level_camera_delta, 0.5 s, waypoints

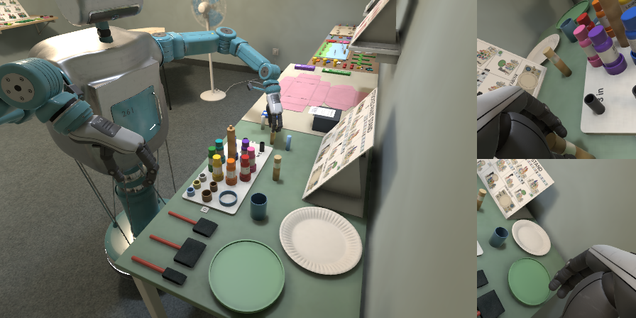R -211 345 398, 0 100 0, 100 0 -7, 41, tips 15 19 124, 21 75 126, 4 75 125. L 138 574 969, 0 100 0, -28 0 96, 24, tips 15 -26 125, 21 -65 126, 4 -67 126. Base. Camera 1419, -1 61 79, 100 1 0

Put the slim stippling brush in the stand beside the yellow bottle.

R500500500500500500501t500500500m500500500 L500511500500500500476t500491500i500512500m500510500 B500500500
